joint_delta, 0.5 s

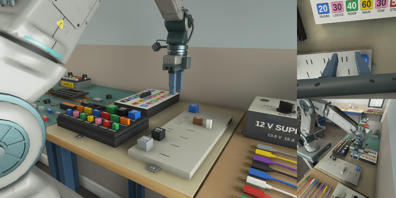R joints 9 32 16 89 -10 60 99, 608 17 102, 0 0 -100, 100 1 0, 37. Torso joints 475. Base. Camera -12 -294 275, 79 54 -29, 57 -82 0

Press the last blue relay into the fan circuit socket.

R533596497396477508459500 B500500500
